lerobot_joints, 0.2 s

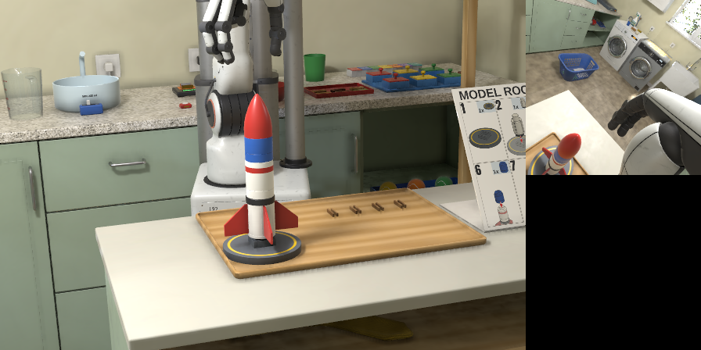R joints -19 3 73 -69 109 37, 589 63 381, 4 4 -100, 57 -82 -1, 90, tips 21 11 177, 34 122 178, 9 122 178, -14 57 93, -30 55 84. Torso joints 368. Base. Camera 2207 110 602, -96 -2 -28, -1 100 -3
{"j1.pos": -19.5, "j2.pos": 3.3, "j3.pos": 73.3, "j4.pos": -69.1, "j5.pos": 108.8, "j6.pos": 37.2, "grip.pos": 66, "thumb_x.pos": 21.4, "thumb_y.pos": 10.8, "thumb_z.pos": 176.7, "index_x.pos": 34.2, "index_y.pos": 121.8, "index_z.pos": 178.2, "middle_x.pos": 9.3, "middle_y.pos": 122.3, "middle_z.pos": 177.9, "ring_x.pos": -14.2, "ring_y.pos": 57.2, "ring_z.pos": 93.1, "little_x.pos": -30.5, "little_y.pos": 55.2, "little_z.pos": 84.0, "t1.pos": 367.9, "forward.pos": 0.0, "left.pos": 0.0, "turn_left.pos": 0.0}

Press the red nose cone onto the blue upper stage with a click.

{"j1.pos": -20.3, "j2.pos": -0.1, "j3.pos": 76.0, "j4.pos": -70.3, "j5.pos": 110.9, "j6.pos": 36.1, "grip.pos": 66, "thumb_x.pos": 21.6, "thumb_y.pos": 10.2, "thumb_z.pos": 176.7, "index_x.pos": 34.2, "index_y.pos": 122.0, "index_z.pos": 178.2, "middle_x.pos": 9.4, "middle_y.pos": 122.6, "middle_z.pos": 177.9, "ring_x.pos": -14.2, "ring_y.pos": 57.4, "ring_z.pos": 94.1, "little_x.pos": -30.2, "little_y.pos": 55.5, "little_z.pos": 83.6, "t1.pos": 367.9, "forward.pos": -0.1, "left.pos": 0.2, "turn_left.pos": 0.0}
